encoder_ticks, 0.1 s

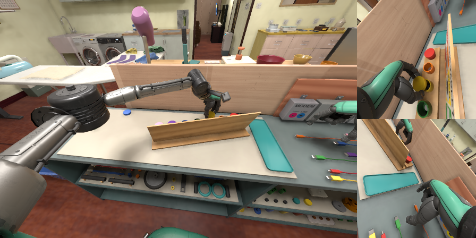R joints 89 80 -76 85 113 -65 -45, 531 -423 138, 0 0 -100, 72 70 1, 52, tips 15 1 124, 15 93 126, 6 44 74, -10 40 66, -22 40 59. L joints 93 21 -88 79 67 -56 28, 616 -34 90, 0 1 -100, -82 58 0, 40, tips 15 -18 124, 24 -73 125, 6 -73 125, -10 -42 56, -22 -42 51. Torso joints 210. Base. Head 12 34. Camera 159 18 464, 71 17 -68, 20 -98 -3
3056,2957,1181,3011,3337,1309,1537,52,15,1,124,15,93,126,6,44,74,-10,40,66,-22,40,59,3107,2287,1051,2945,2815,1416,2362,40,15,-18,124,24,-73,125,6,-73,125,-10,-42,56,-22,-42,51,210,0,0,2048,2180,2430

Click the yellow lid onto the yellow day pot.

3057,2957,1181,3011,3337,1309,1537,52,15,1,124,15,93,126,6,44,74,-10,40,66,-21,40,59,3107,2290,1048,2955,2801,1419,2372,25,15,-30,122,23,-67,124,6,-67,124,-10,-43,56,-21,-42,51,210,0,0,2048,2179,2430
